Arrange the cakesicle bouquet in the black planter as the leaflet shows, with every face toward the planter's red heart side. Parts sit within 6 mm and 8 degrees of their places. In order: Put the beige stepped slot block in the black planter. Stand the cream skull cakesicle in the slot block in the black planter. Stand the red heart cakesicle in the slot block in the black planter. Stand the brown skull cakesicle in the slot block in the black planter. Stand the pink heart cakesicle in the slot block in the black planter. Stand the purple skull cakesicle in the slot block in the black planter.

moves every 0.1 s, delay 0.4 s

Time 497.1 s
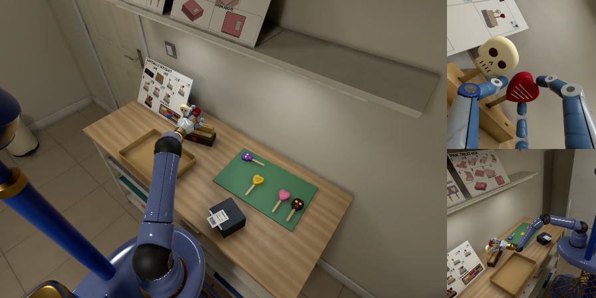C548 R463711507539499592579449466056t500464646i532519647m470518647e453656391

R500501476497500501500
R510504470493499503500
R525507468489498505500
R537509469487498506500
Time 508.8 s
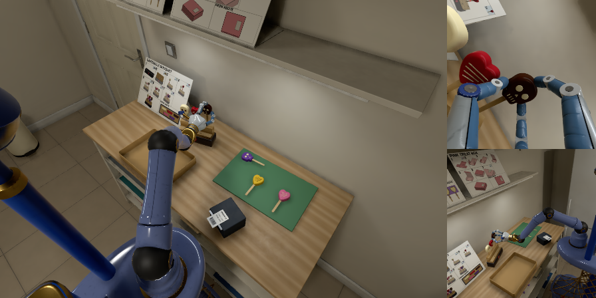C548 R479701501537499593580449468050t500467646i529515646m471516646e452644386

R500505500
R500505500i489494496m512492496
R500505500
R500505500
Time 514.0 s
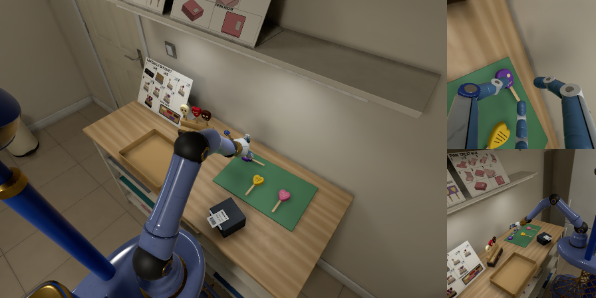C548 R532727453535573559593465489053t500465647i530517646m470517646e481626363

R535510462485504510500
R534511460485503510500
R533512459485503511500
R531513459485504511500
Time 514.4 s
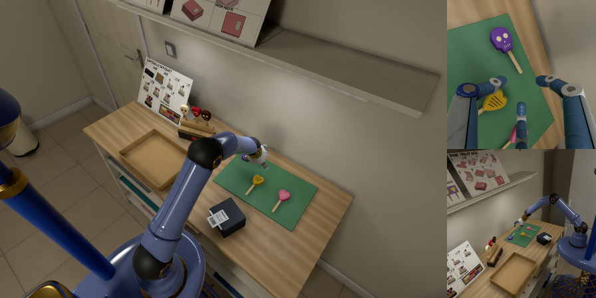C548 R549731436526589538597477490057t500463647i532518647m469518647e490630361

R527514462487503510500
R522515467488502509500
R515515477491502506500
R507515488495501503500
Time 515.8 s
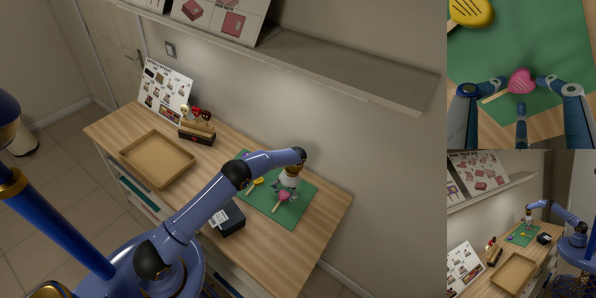C548 R571745405500600500599500486057t500463647i532518647m469518647e509652361

R500506500
R500506500
R500505500
R500505500
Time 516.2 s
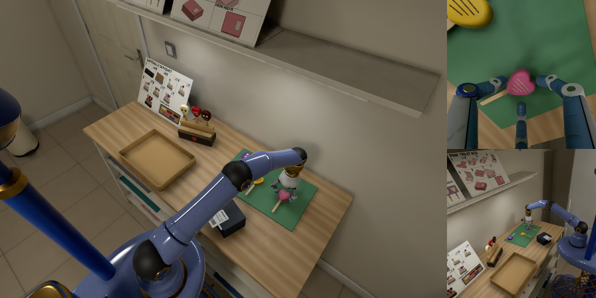C548 R571747405499600500599501486057t500463647i532518647m469518647e510654361

R500505500
R500506500
R500506500
R500505500
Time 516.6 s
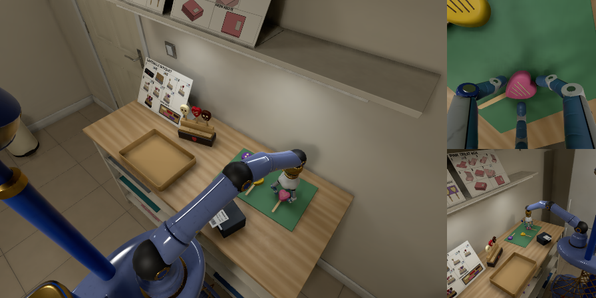C548 R571749405499600500599501486057t500463647i532518647m469518647e510655361

R500500500
hold
hold
hold
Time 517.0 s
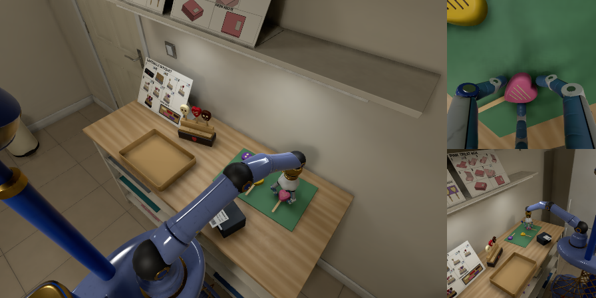C548 R571752405500600500599500486057t500463647i532518647m469518646e510656362

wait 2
Rt500501500i499500500
Rt500505500i495497500m504498500
hold
Rt500505500i495497500m504498500
Rt500505500i495497500m504498500
Rt500501500m504498500
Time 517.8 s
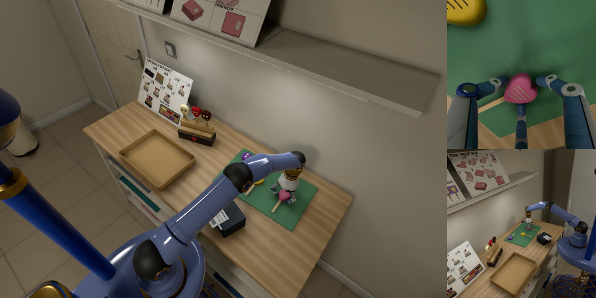C548 R571751405500600500599500486055t500465647i531518647m469518647e510656362

Rt500502499i498499499m502499499
Rt500506498i493496497m507496498
Rt500511497i488493495m512493496
Rt500512496i485491494m515492495
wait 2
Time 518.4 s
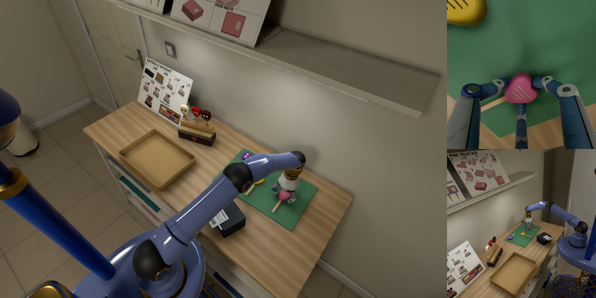C548 R571752405500600500599500486046t500470647i526515647m472516647e510656362

R498490500
R494480502501498499500
R482477508503495496500
R470478515505492494500
R461480521506490493500
R458483525507489493500
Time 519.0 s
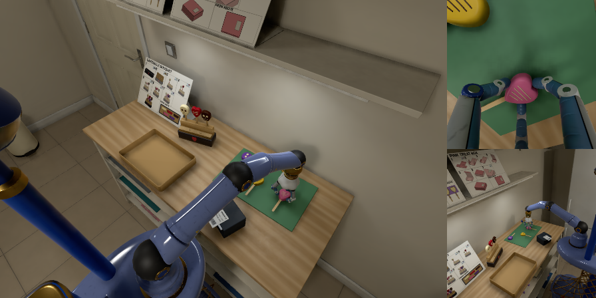C548 R570747405500600501599500487044t500471646i525515646m473516646e509653361

R457485528508489493500
R458485530509490494500
R459485530510491495500
R459486530510492495500
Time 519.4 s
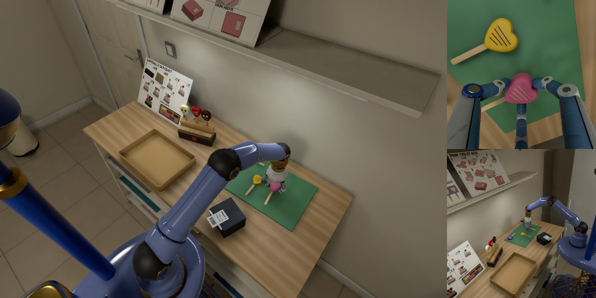C548 R555739415510599510599490501044t500471646i525515646m473516646e497636361

R460486531510492495500
R461486532511492496500
R462486532512493496500
R462486532512494496500
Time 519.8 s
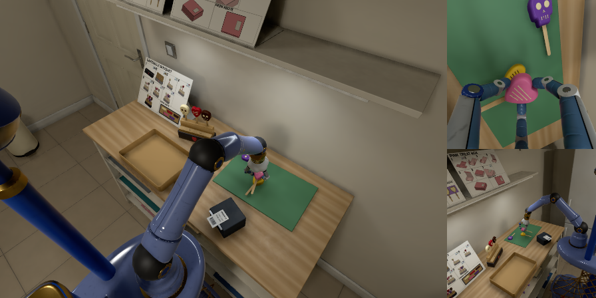C548 R537733428516595526597480512044t500471646i525515646m473516646e486626360

R462487532512495497500
R464487531512495498500
R466487529512496498500
R467488529513497497500
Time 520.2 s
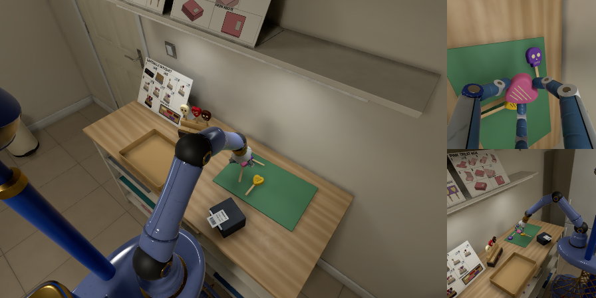C548 R520727443519588544594470518044t500471646i525515646m473516646e478621359

R467489528513497497500
R468489527513498498500
R469489526513499498500
R470490526513499498500
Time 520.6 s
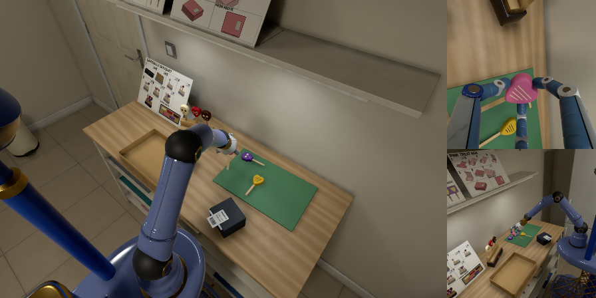C548 R505721457519578560591463518044t500471646i525515646m473516646e472620361

R471491525513499498500
R472491524512500498500
R473492523512501497500
R474492522513501497500
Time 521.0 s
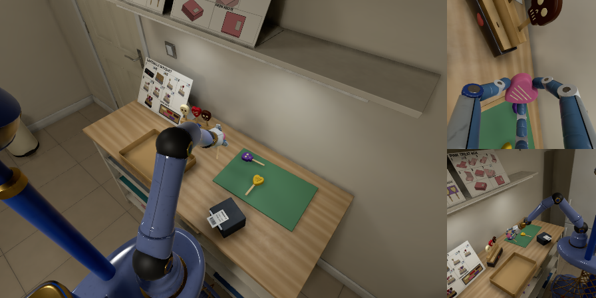C548 R492716470520564574590457512044t500471646i525515646m473516646e465621364

R475493521512501498500e481510514
R475493520512502498500
R476494519512502498500
R478495518511502498500
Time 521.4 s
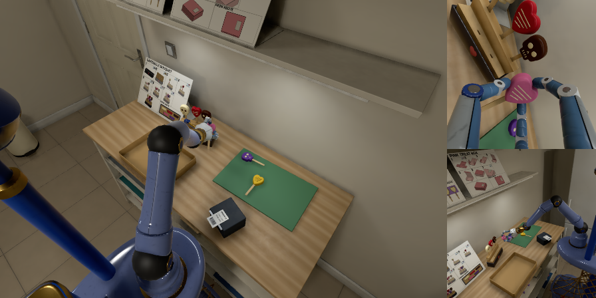C548 R480712481523549584588452504044t500471646i525515646m473516646e458624370

R479495518511503498500
R478496517511503497500
R479498516511503497500
R481498516511503498500
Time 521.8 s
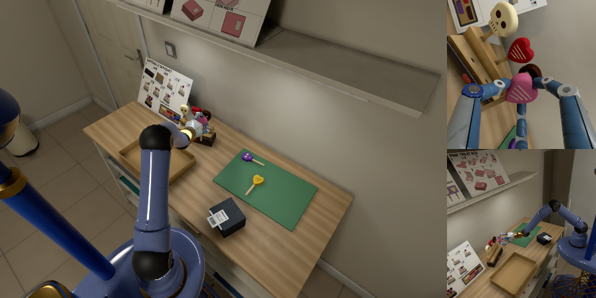C548 R470709490526533590587450493044t500471646i525515646m473516646e450629376

R481498515510504498500
R482499513509504497500
R483502512509503497500
R486504511509503498500
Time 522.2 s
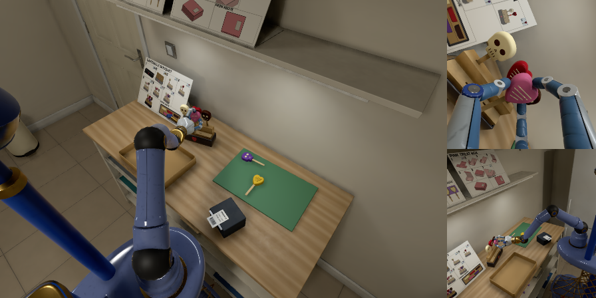C548 R461707497532518593584449481044t500471646i525515646m473516646e443637382

R490507507507503499500
R494509503504502499500
hold
R500502500
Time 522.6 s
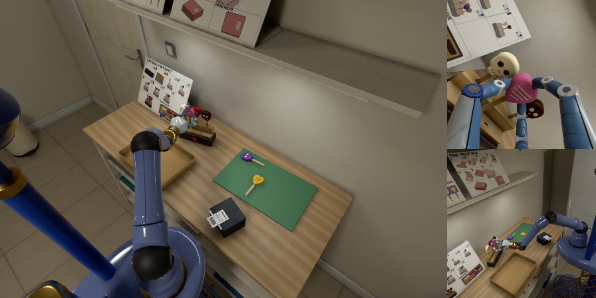C548 R454707503537504593581449470044t500471646i525515646m473516646e437647387

hold
hold
Rm514491494
hold
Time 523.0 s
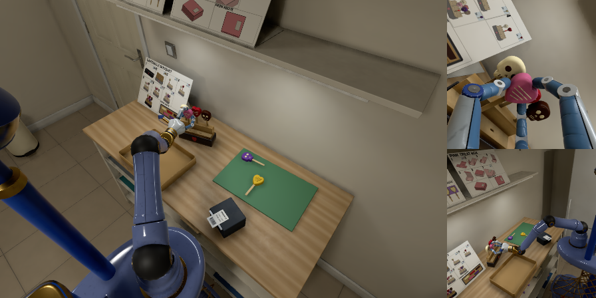C548 R453710504539501592580450467044t500471646i525515646m473516646e436652389

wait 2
R499501500501499499500
R499502500
R500503499500499499500
R500504499500499499500
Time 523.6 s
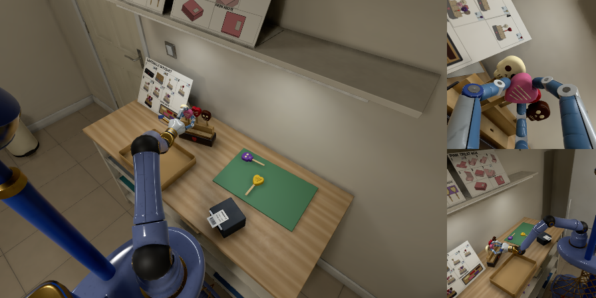C548 R453710504539500592580450467044t500470646i525515646m473515646e436652389

R500505500
R500505500
R500505500
R501505500
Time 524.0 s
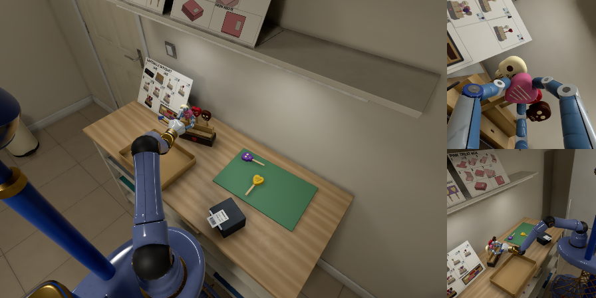C548 R452711504537499593580449468044t500470646i525515646m473515646e436653389

R501505500
R500505499
R500505499
R500505500
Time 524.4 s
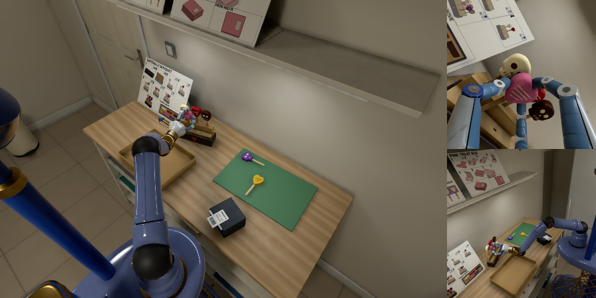C548 R452713504537499593580449468044t500470646i525515646m473515646e436655390

R500505500
R500505500
R500505500
R500505500
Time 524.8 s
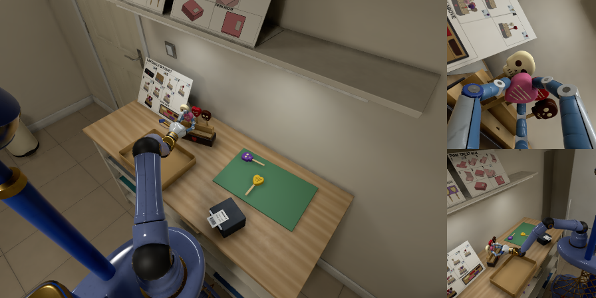C548 R453716504537499593580449468044t500470646i525515646m473515646e436656391

R500505500m514493495
R500505500
R501505499
R501505499
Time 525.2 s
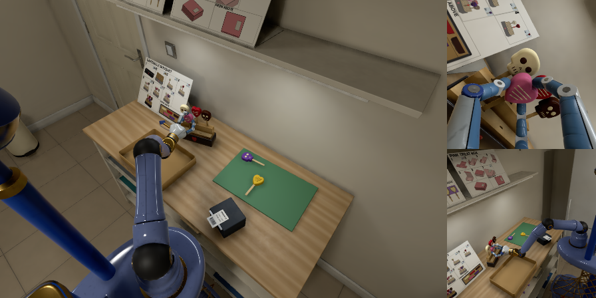C548 R452718504537499593580449468044t500470646i525515646m473515646e435658391

R500505500
R500505500
R500500500500500500500
hold
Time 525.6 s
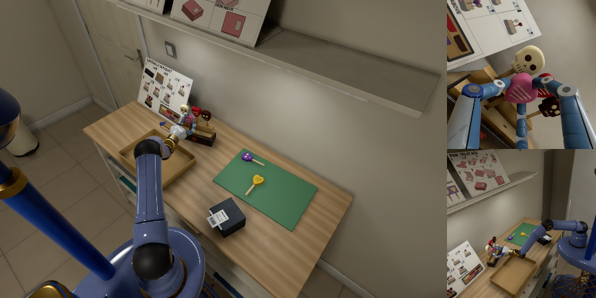C548 R453720504537499593580449468044t500470646i526515646m473516646e435660392

hold
hold
hold
hold
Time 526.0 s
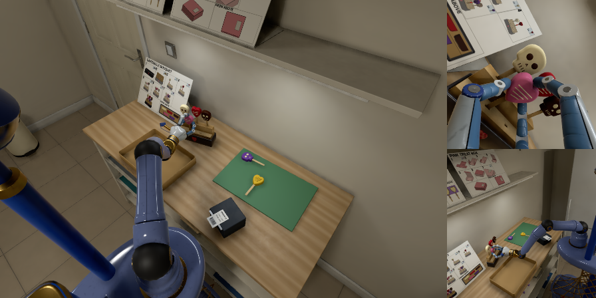C548 R453721504537499593580449467044t500471646i526515647m474516646e435660392

Rt500509497i486492494m512492495
Rt500504499i493496498m505496498
Rt500499500i500500501m500501500
Ri501501500m499501500
Rt500499500i501501500m499501500
Rt500498500i502501499m498501500
Rt500496500i503502500m497502500
Rt500495500i504502500m497501500
Ri502501500
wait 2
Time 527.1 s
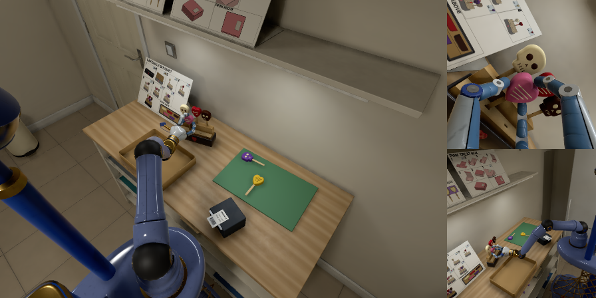C548 R453721504537499593580449467050t500468646i529517647m471518646e435660392

R498500493
R495500485
R499500477498499502500
R509501472495498504500
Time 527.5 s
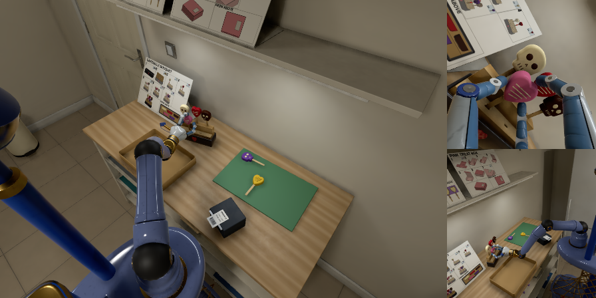C548 R453721504537499593580449467056t500464646i531518647m469519646e435660392

R526502473491498507500
R541504478488498509500
R549506482487499510500
R552506485486500510500
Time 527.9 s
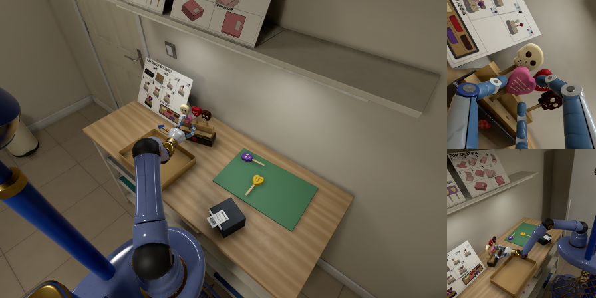C548 R452721496536502593581450470056t500464646i531518647m469519646e436652389

R552506487484501509500
R552506488484501508500
R551506489484503508500
R551506491483504507500t500501500i498499500m501499500
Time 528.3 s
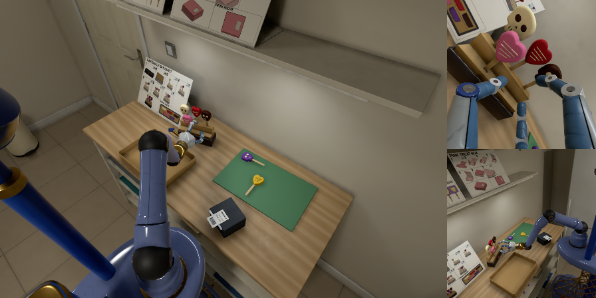C548 R469724487532522592588457480057t500464646i531518647m469519646e450640384

R551506492484505507500t500506500i493496500m505496500
R551507492484507507500t500512500i489494500m510494500
R551508493484508506500t500512500i489494500m510494500
R550508494484508506500t500507500i495497499m509495500
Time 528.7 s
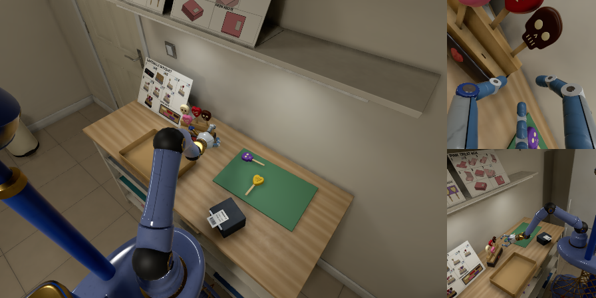C548 R492728481531546583592464486057t500464646i531518647m469519646e463635379

R550509495485509506500t500505500i496498499m504498500
R549510495486510505500t500502500i496498499m502499499
R543512496488509504500t500501500i500500501m501500500
R535515497490508503500t500502499i498499499m503498499e514534513
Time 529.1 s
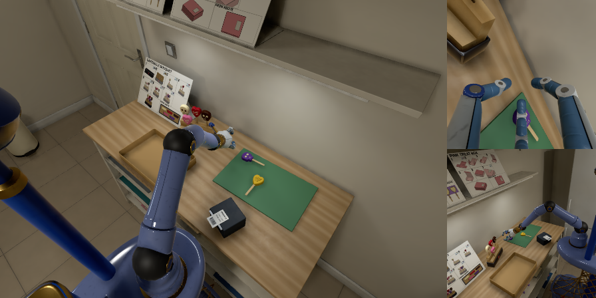C548 R514732478534567566594469484034t500475647i521512647m478513647e467638380

R524516498493506502500t500506498i494496497m508495497
R512514499496504501500t500499500i499500500m499500500
R503509499t500498501i502501501m498501501
Rt500497501i503502502
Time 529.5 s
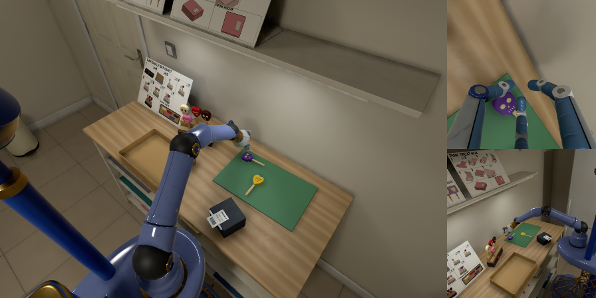C548 R534737475535581547593473477028t500478646i518511647m481511646e471651386

hold
hold
hold
R500500500
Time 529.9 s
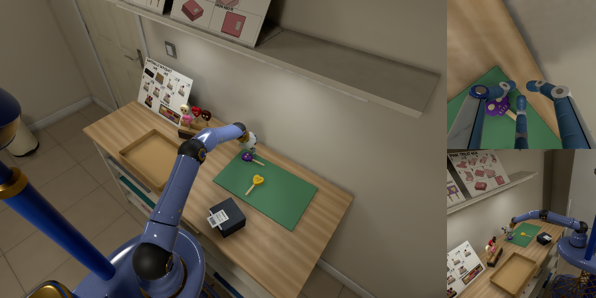C548 R539742474536584540593473474025t500479646i517510646m482510646e473657388

R500502500
R500504500
R500505500
R500505500
R500505500
R500505500
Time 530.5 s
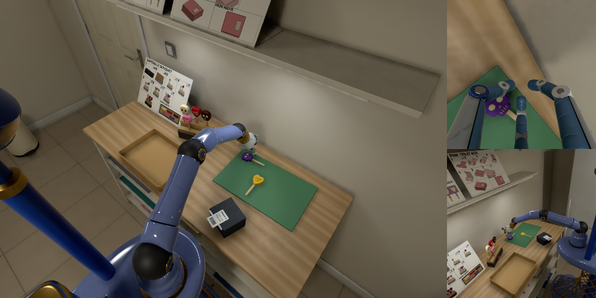C548 R539743474536584541593473474026t500479646i518511647m482510646e473657388

R500505500
R500505500
R500505500
R501505500
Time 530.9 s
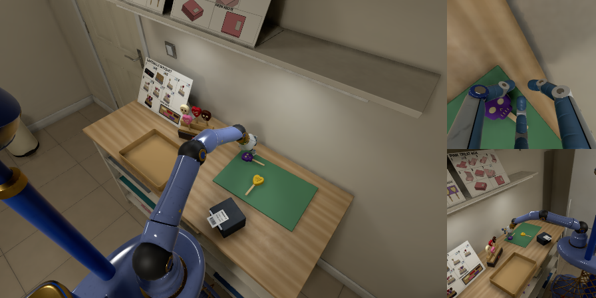C548 R539745474536584541593473474026t500479646i518511647m482510646e473659388

R501505500
R500505499
R500504500
R500504500
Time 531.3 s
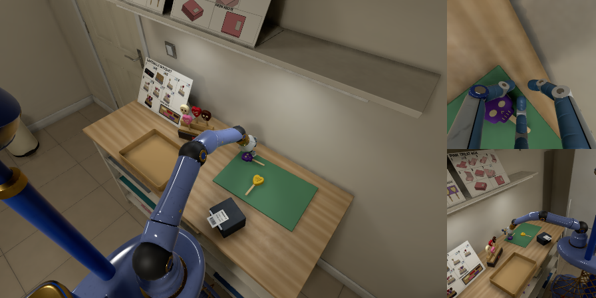C548 R539748474536584541593473474026t500479646i518511647m482510646e474660389

R500505500
R500505500
R500499500t500500501
hold
